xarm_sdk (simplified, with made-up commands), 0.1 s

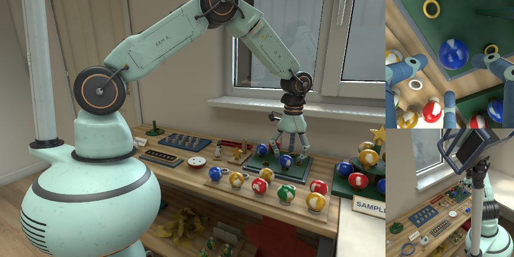R 408 -393 91, 1 -1 -100, 54 -84 1, 67, tips 0 -42 146, 36 21 146, -36 21 146. Base. Camera -394 -516 450, 79 52 -32, 54 -84 -4
arm.set_servo_cartesian([408.3, -393.0, 90.7, 179.5, -0.3, 32.4])
arm.set_gripper_position(403)
arm.move_thumb(0.0, -41.8, 146.5)
arm.move_index(35.9, 20.6, 146.2)
arm.move_middle(-36.4, 20.8, 146.4)
base.move(0.0, 0.0, 0.0)

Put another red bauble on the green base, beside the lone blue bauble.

arm.set_servo_cartesian([376.1, -425.3, 104.1, 179.8, 0.2, 32.4])
arm.set_gripper_position(410)
arm.move_thumb(0.0, -41.7, 146.5)
arm.move_index(36.5, 20.9, 146.3)
arm.move_middle(-36.6, 21.4, 146.4)
base.move(-0.1, -0.2, 0.0)
